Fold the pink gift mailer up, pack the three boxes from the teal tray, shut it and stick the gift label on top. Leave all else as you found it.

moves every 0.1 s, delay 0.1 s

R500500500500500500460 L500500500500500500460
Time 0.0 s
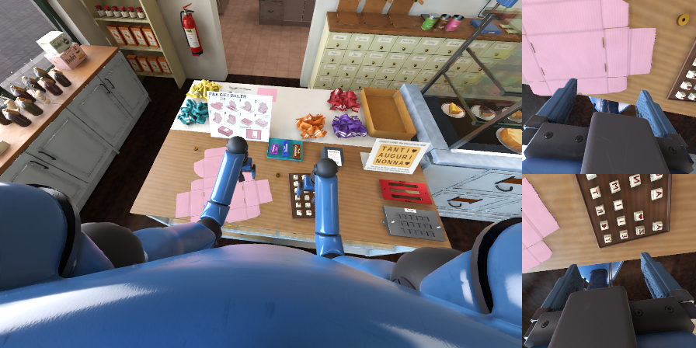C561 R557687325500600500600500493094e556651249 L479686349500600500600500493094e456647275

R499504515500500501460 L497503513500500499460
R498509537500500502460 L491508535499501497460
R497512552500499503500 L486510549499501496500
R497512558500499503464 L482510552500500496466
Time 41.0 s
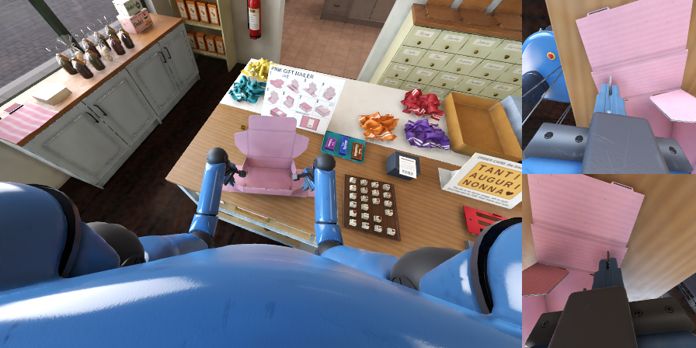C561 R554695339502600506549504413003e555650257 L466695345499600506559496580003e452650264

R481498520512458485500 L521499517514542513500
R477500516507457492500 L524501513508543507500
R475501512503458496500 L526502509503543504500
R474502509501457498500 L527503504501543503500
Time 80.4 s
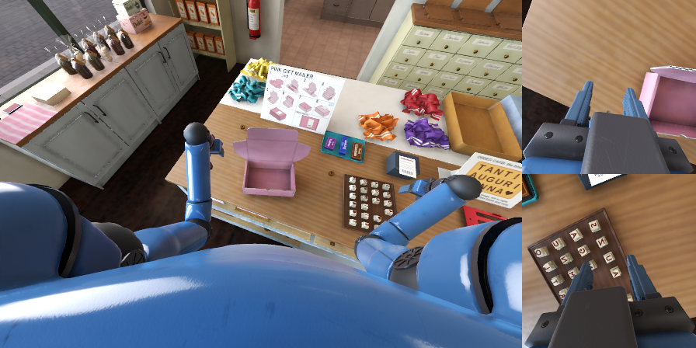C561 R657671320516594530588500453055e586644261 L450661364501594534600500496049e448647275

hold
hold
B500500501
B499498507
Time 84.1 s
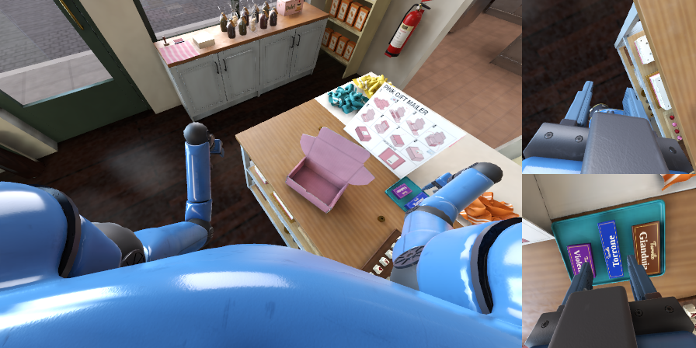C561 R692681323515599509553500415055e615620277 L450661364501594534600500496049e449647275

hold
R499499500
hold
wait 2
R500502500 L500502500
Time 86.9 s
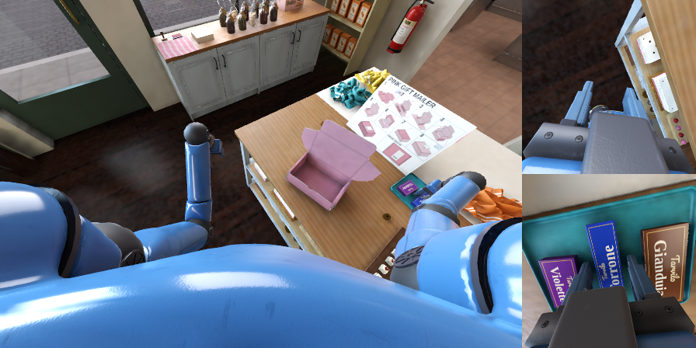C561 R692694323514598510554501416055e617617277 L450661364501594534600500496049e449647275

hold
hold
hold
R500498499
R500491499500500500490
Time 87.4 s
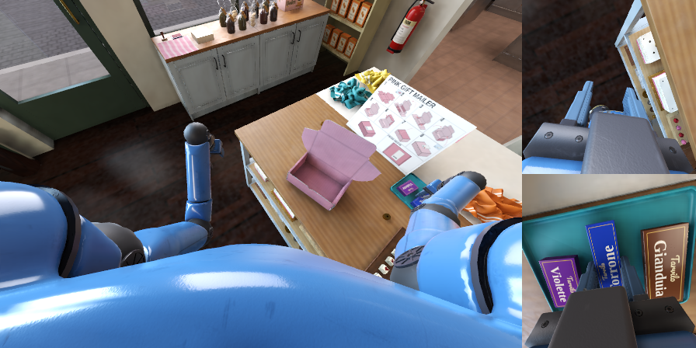C561 R692694323514598510554501416036e617617277 L450661364501594534600500496049e449647275

R500482500
R500472500
R500463500
R500456500
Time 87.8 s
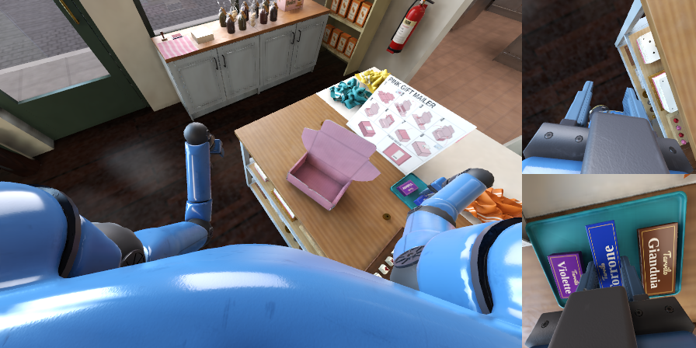C561 R692684322515598510554501416036e615620276 L450661364501594534600500496049e448647275

R499457499
R499473499
R500491500
hold
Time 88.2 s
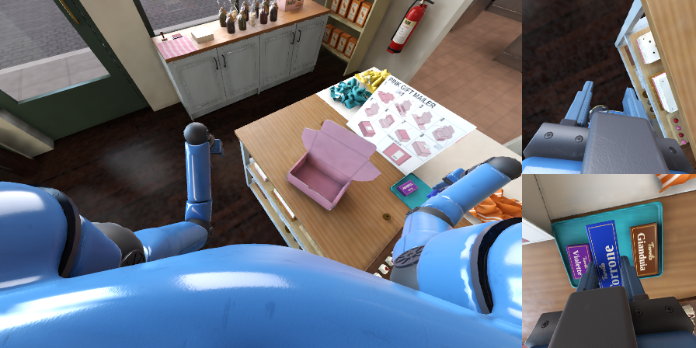C561 R692670322514598510554501416035e615620276 L450661364501594534600500496049e449647275

hold
R477499495500498499500
R453499490500497499500
R441499488500497500500
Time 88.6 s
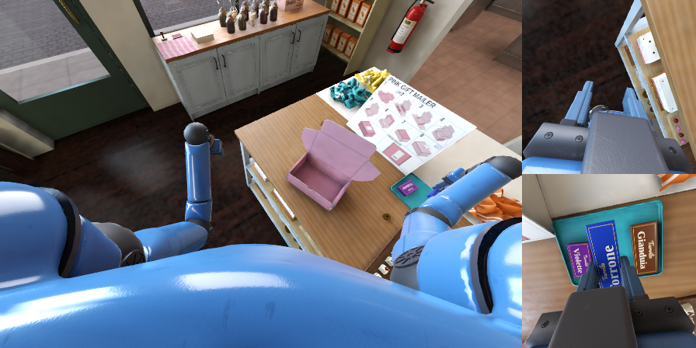C561 R685670321515598510555500417035e606629273 L450661363501594534600501496049e448647275

R438498488501496500500
R436498487501495501500
R436498487500496501500
R437498487500496501500
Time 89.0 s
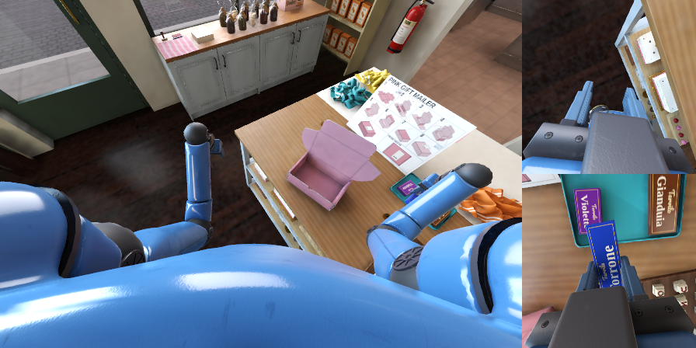C561 R659669316515598512560501420035e587643264 L450661364501594534600500496049e449647275

R437498487500496500500
R436498487502496499500
R435498487504495497500
R436497489504495498500
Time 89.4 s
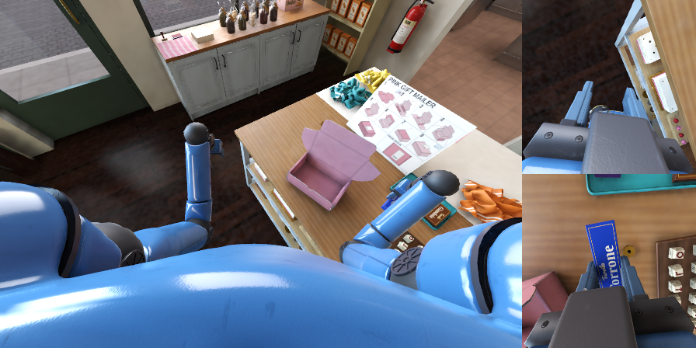C561 R627668309517597516566501425035e566650251 L450661364501594534600501496049e449647275

R436497493502496500500
R438499505501496501500
R441500519501496501500
R445500531501496501500
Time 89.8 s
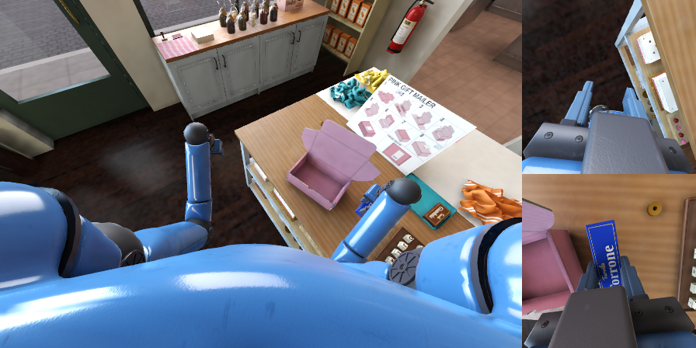C561 R600668312517597520570502429035e555651241 L450661364501594534600500496049e449647275

R449500540501497502500
R452501544502497502500
R453501545501497501500
R452501545501497501500
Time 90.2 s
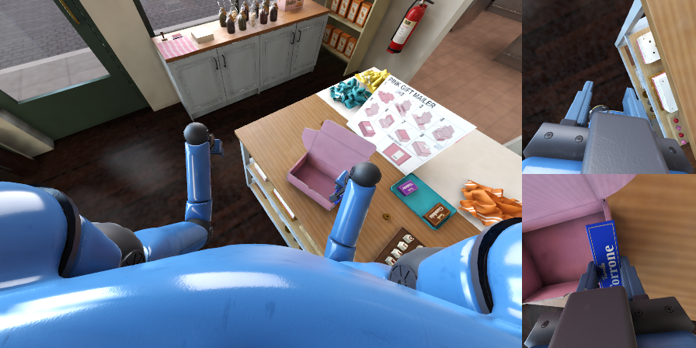C561 R581668327515597521573504431035e557651249 L450661364501594534600501496049e449647275

R452500545501497502500
R457501543499497502500
R464502539496498501500
R474509533496499501500
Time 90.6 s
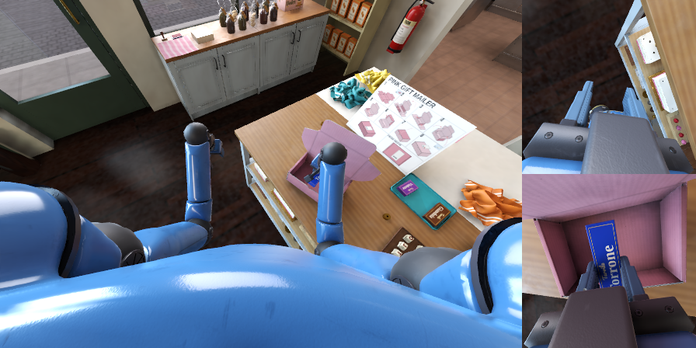C561 R560669348513597519575503434035e555648266 L450661364501594534600500496049e449647275

R484518527497499501500
R492528517498499501500
R498535507498500501500
R500537501498500501500
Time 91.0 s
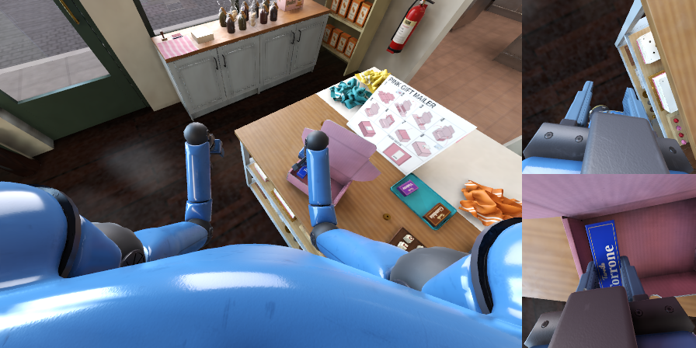C561 R556679356512598515576500435035e554646271 L450661363501594534600500496049e449647275

R500534500
R500527500
R500519500500500500510
R500510500
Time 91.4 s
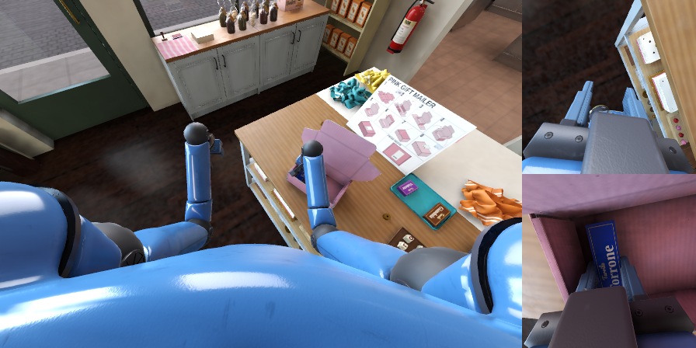C561 R556692356511598513576500435035e554647269 L450661364501594534600500496049e449647275

R500503500
hold
R500500499
hold
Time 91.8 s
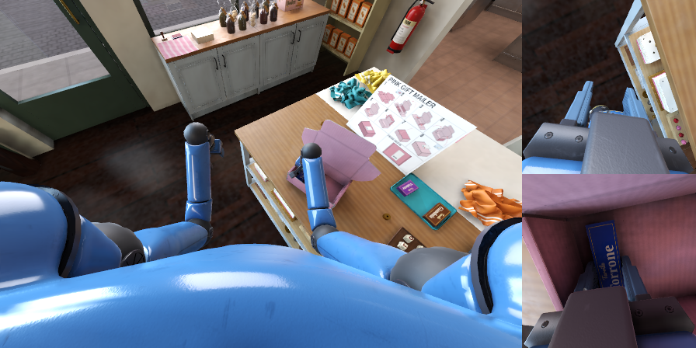C561 R556694356512598513576500435045e554647269 L450661364501594534600500496049e449647275

R500499500
R500488500
R500473500
R500465499501500500500
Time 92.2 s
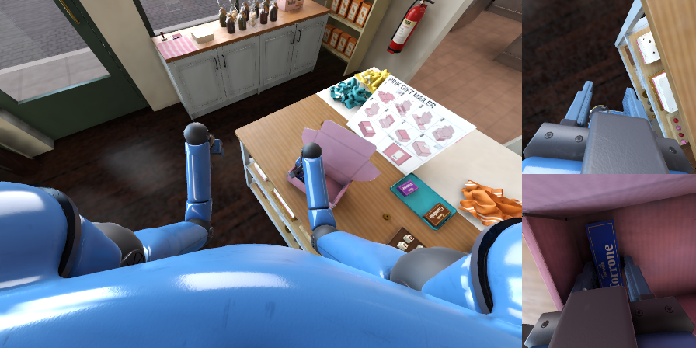C561 R556690356511598513576500435045e554646270 L450661364501594534600500496049e449647275

R499463499502500500500
R499463499503500499500
R499464498503500499525
R515473486502501500500
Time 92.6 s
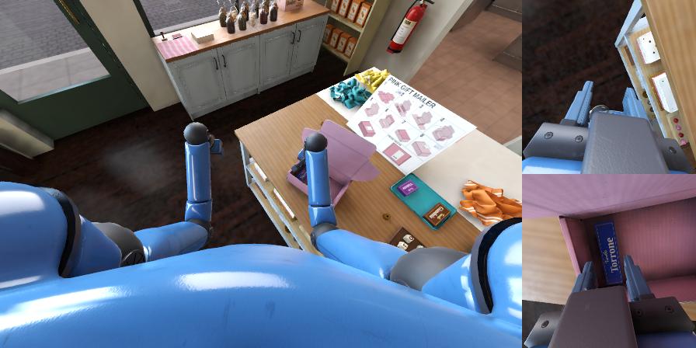C561 R556674356512598517576502435045e554646272 L450661364501594534600500496049e449647275

R537486468
R549495457501502499500
R551498455504503499500
R551499455504503499500
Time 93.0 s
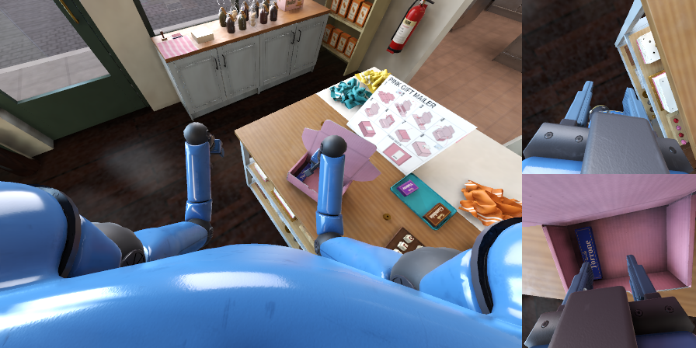C561 R572668342513597520574504433068e558650257 L450661364501594534600500496049e449647275

R551499455501503498500
R551500456499503498500
R552500457498503499500
R555501461498503499500
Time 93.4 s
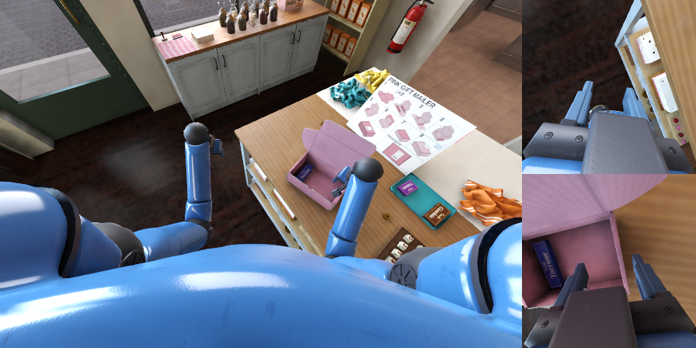C561 R594667322515597522572505430070e558651246 L450661364501594534600500496049e449647275

R559502467498504499500
R563504476497504500500
R566505486495504502500
R567507493495504502500
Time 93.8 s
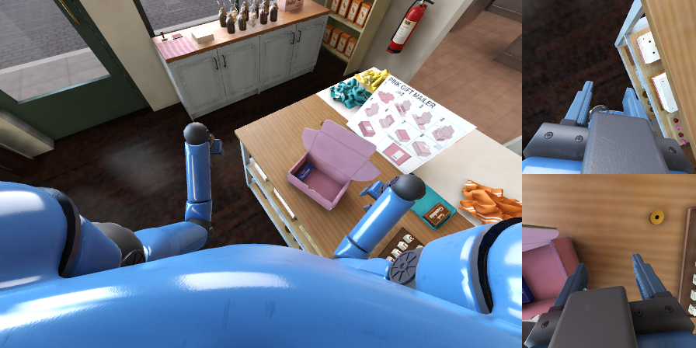C561 R624669309514598516567503426070e566650251 L450661364501594534600500496049e449647275

R568507497497504501500
R568507498499504500500
R568506497499504499500
R568506497499504499500
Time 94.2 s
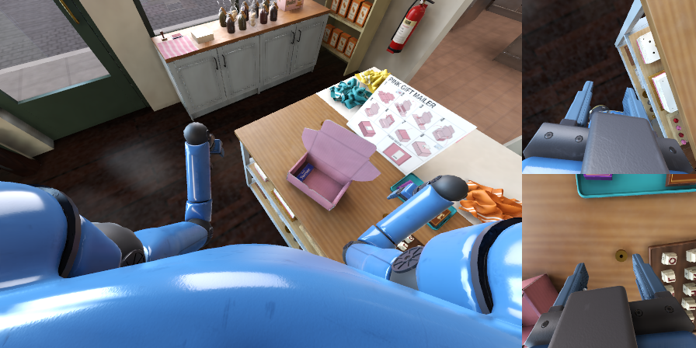C561 R650671308513598513564502423070e584645260 L450661364501594534600500496049e449647275

R568507497499505499500
R566509498499505499500
R563512498500504499500
R556514498500503500500
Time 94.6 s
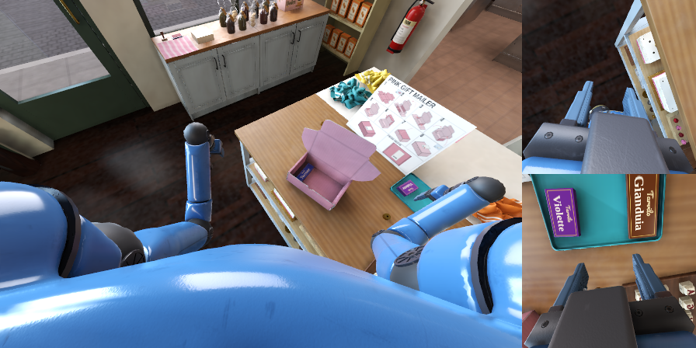C561 R682676307514598511558501419070e604633265 L450661364501594534600500496049e449647275

R549515498500503500500
R539514498500503499500
R521508499
R506502500
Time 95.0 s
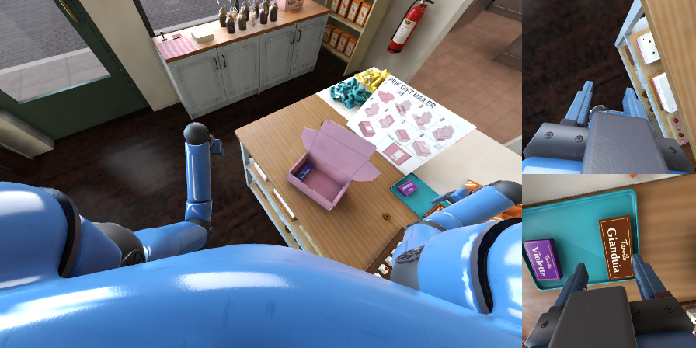C561 R698681306514599510555501417070e617622268 L450661364501594534600500496049e448647275

hold
hold
R501512498500501500496
R502523496500502500500
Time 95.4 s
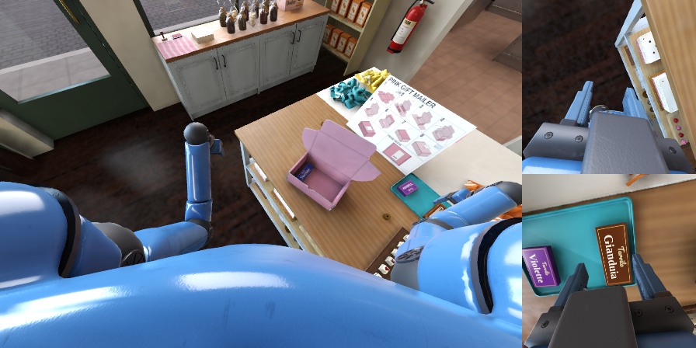C561 R699682306515598510555500416070e617622268 L450661364501594534600500496049e449647275

R502522497
R501516499
R500514499
R500513499
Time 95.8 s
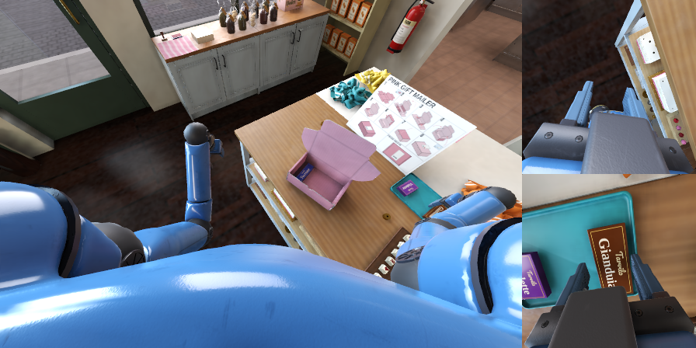C561 R699691305514598510554500416066e618620268 L450661364501594534600500496049e448647275

R500507500
hold
R499506500500500501482
hold
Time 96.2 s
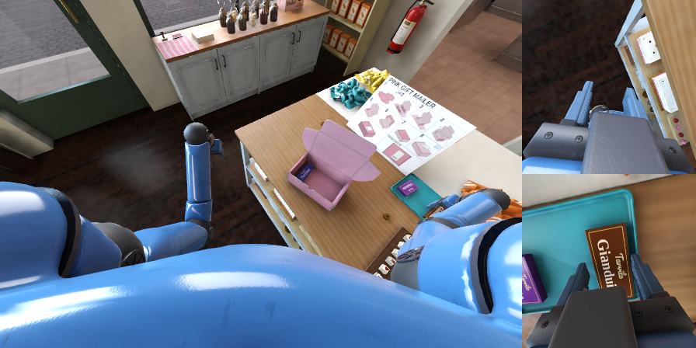C561 R700692305516598509554499416066e619620269 L451661364501594534600500496049e449647275

hold
hold
hold
hold
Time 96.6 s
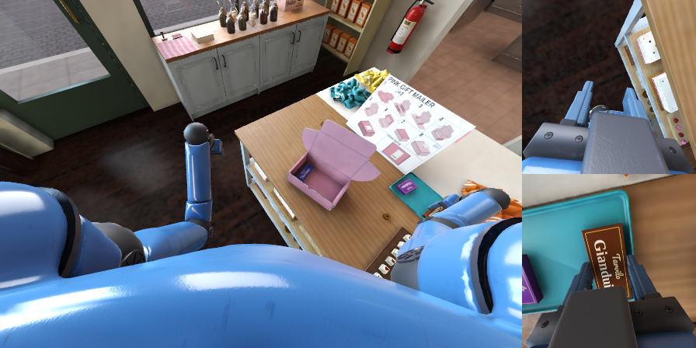C561 R700692305516598509554499416055e619620269 L450661364501594534600500496049e449647275

R498501500
R498493500501500501490
R499480500
R500466500
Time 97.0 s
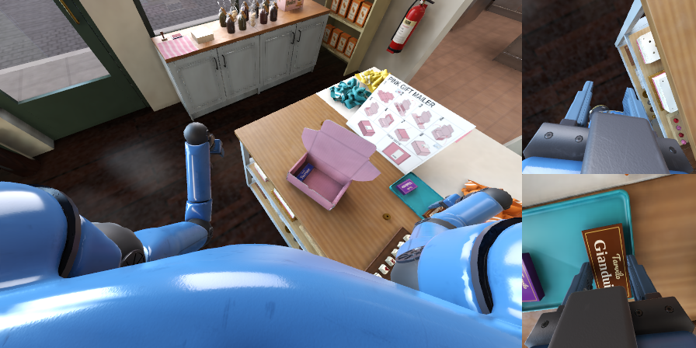C561 R699689305515598510554500416055e617621268 L450661363501594534600501496049e448647275

R499458500
R499454500
R500464500
R500483500
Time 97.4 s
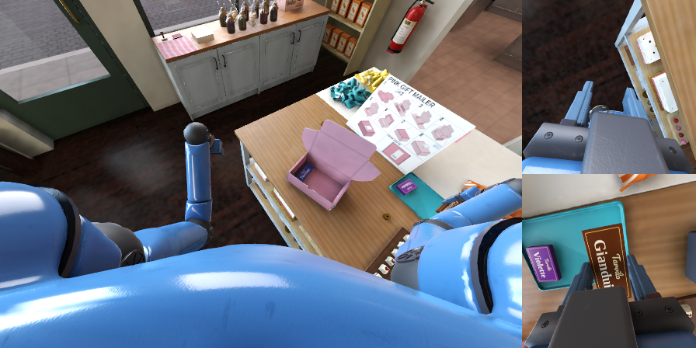C561 R699671305515598510553500415054e618621268 L450661364501594534600500496049e449647275

hold
hold
hold
R475499502500498500500
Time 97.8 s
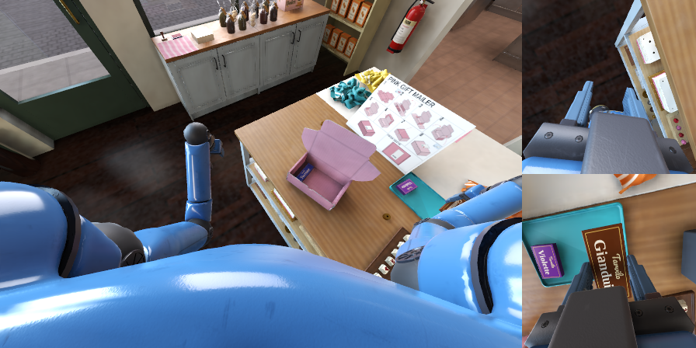C561 R698670305515598510554500416054e617621268 L450661364501594534600500496049e448647275

R450499504501496499500
R438499504501496499500
R435498505501496500500
R434499505501495500500
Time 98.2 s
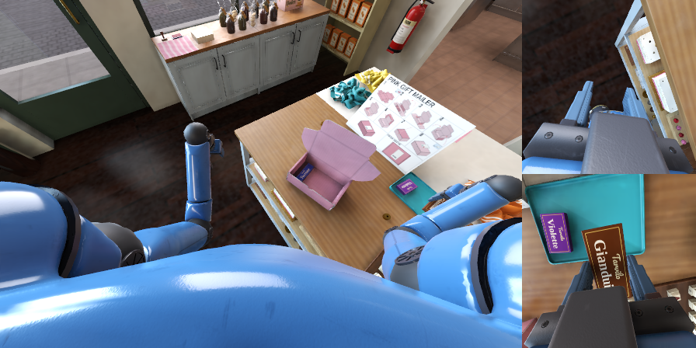C561 R671670307516598512559500419054e599637264 L450661364501594534600500496049e449647275

R435499505501495500500
R435498505501495500500
R435498505501495500500
R435498505501495500500
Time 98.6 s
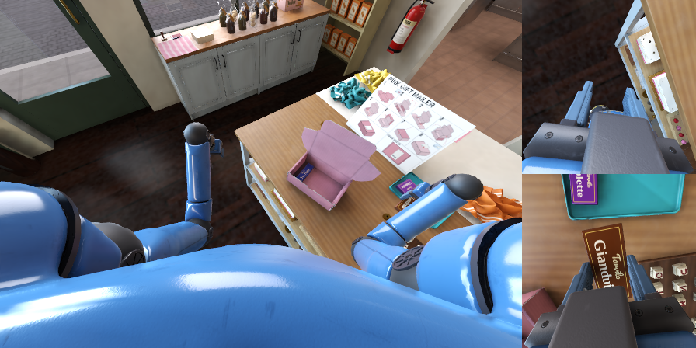C561 R646669309516598515564501423054e579647258 L450661364501594534600501496049e448647275

R435498505501495500500
R435498505501495500500
R435498505501495500500
R435498507501495500500
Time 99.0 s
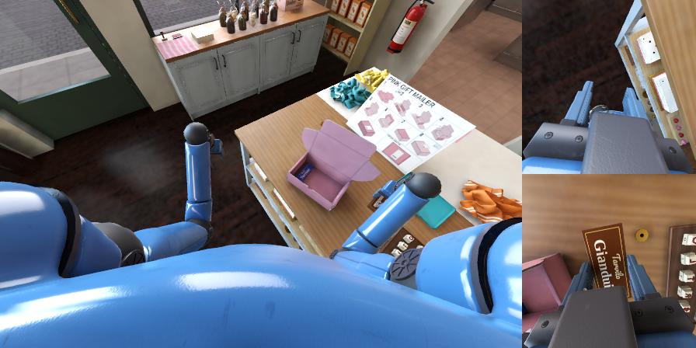C561 R618668312516597517570501428054e563651249 L450661364501594534600501496049e449647275

R436498510501496501500
R439499518501496501500
R443500528501496500500
R448501537
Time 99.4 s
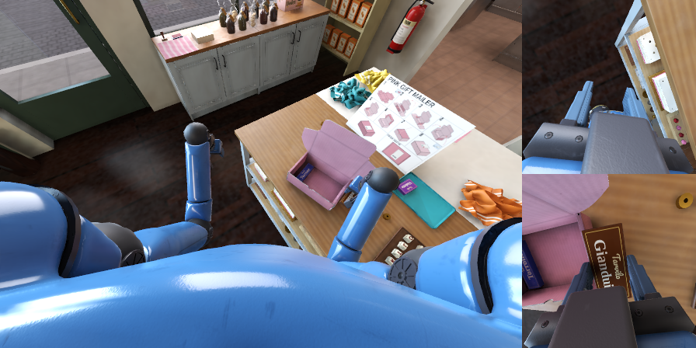C561 R591667320516597519574501433054e557651245 L450661364501594534600500496049e449647275

R452502543500498501500
R458502544501498501500
R464503541
R474509534500499501500
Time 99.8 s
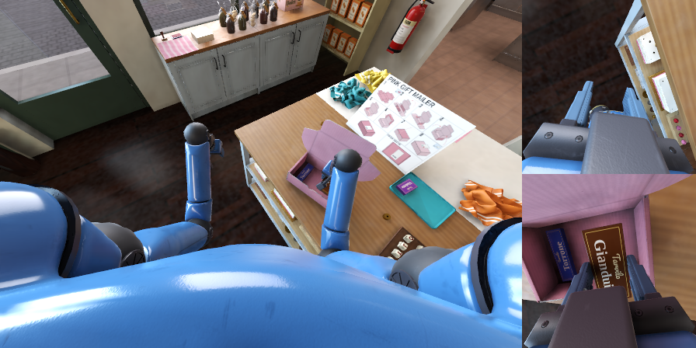C561 R573669338515597520575501434054e557650256 L450661363501594534600501496049e449647275

R484518527498499501500
R492528517497500502500
R498536507496500503500
R501538502497500503500
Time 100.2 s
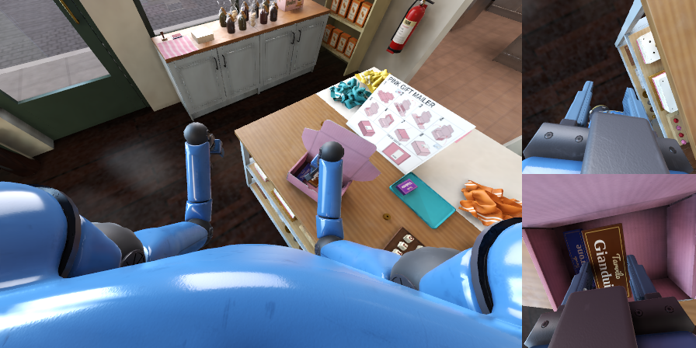C561 R568681346513598515576500435054e557649262 L450661364501594534600500496049e449647275

R501535500
R500527499500500500500
R499519499500500500510
R499510500
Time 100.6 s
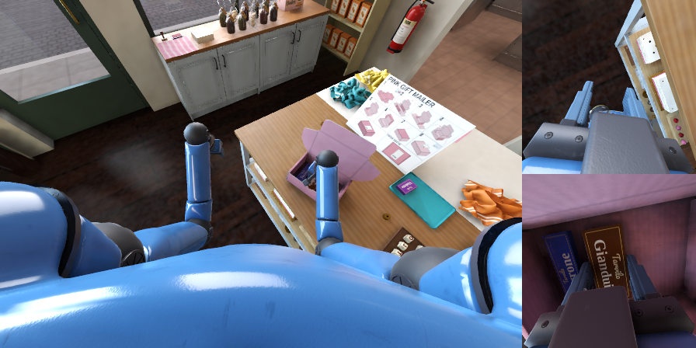C561 R569693346511598513576500435055e557649260 L450661364501594534600500496049e449647275

hold
R501503501500500500500
R501499500
R500486499
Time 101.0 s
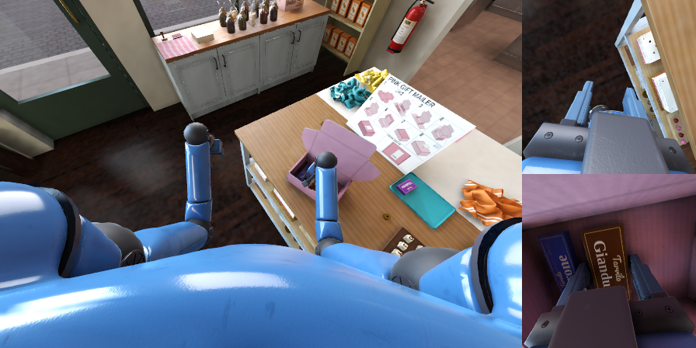C561 R569694346511598513576500435064e557649259 L450661363501594534600500496049e449647275

R499471499
R499464500501500499500
R500463500503500498500
R500464499504500498500
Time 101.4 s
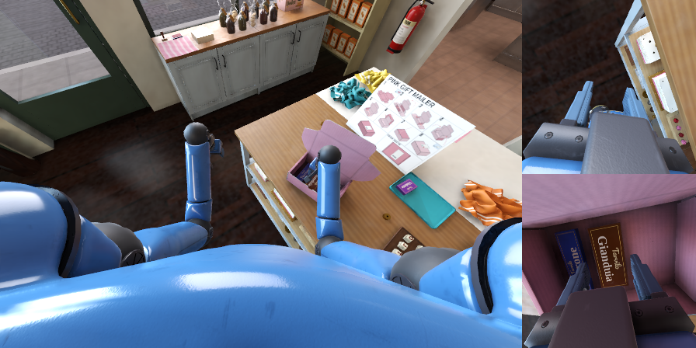C561 R568680346513598516576501435064e557649261 L450661364501594534600500496049e449647275

R500465497504500498500
R515474485503501498500
R535487469
R546495460499502500500
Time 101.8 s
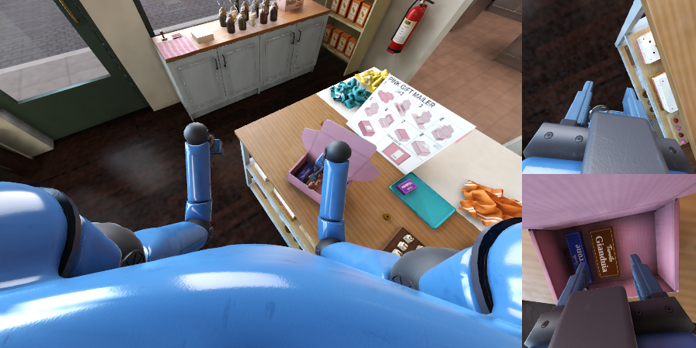C561 R578668336515597520575502434064e558650257 L450661364501594534600500496049e449647275

R547498459499504501500
R547499459499505501500
R547499459499504500500
R547499459499504499500
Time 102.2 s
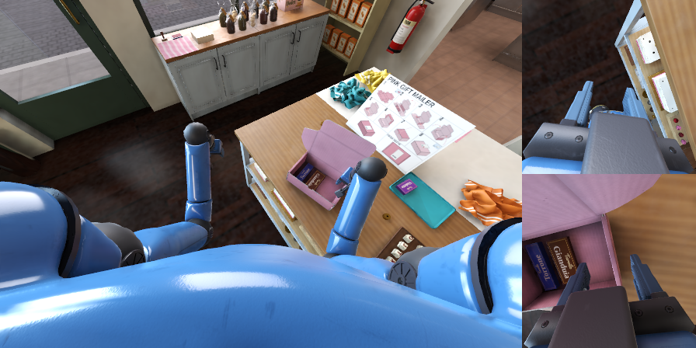C561 R596668321515597518571503430064e559651247 L450661364501594534600500496049e449647275

R548500460499505500500
R552501468498505500500
R557502479498505500500
R558505497498506500500
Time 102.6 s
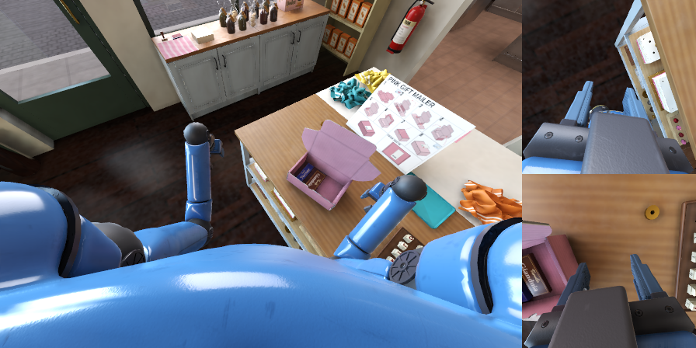C561 R619668307515598516566502425064e562651248 L450661364501594534600500496049e449647275

R558508515499507500500
R557508526499506500500
R555508530499506500500
R553508531499506500500
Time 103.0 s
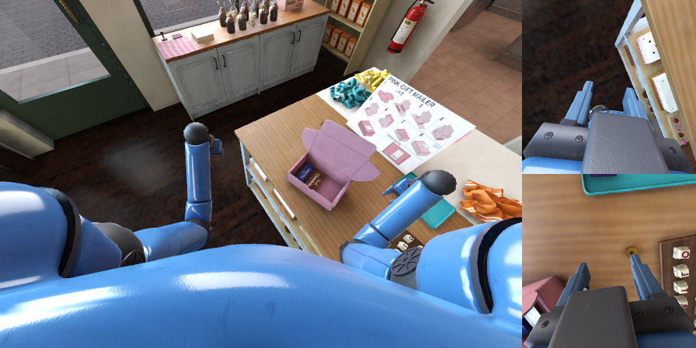C561 R644671316515598513559501419064e579646261 L450661364501594534600500496049e449647275

R553508532499506500500
R552510531499506500500
R549513529499506500500
R544515526500505500500
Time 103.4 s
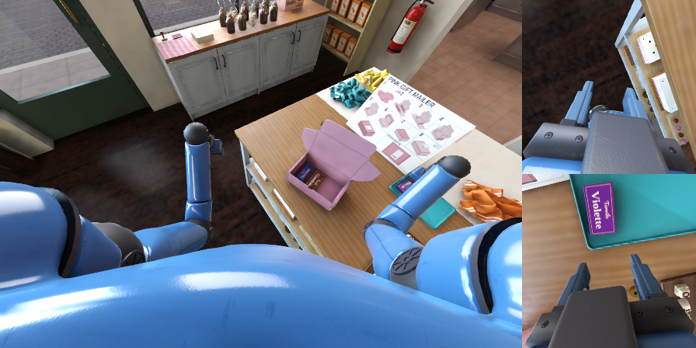C561 R666676329515598509551500414064e597634274 L450661364501594534600500496049e449647275

R540516524500505500500
R529512518
R513504509
R503500502501501499500
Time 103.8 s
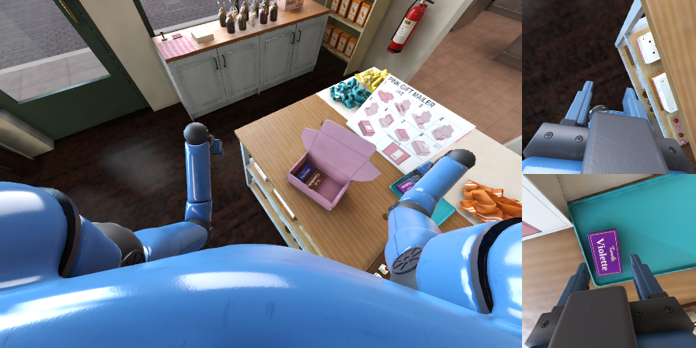C561 R678682336515599508547500412064e607623282 L450661363501594534600500496049e448647275

hold
hold
R501512502500501500503
R503523504
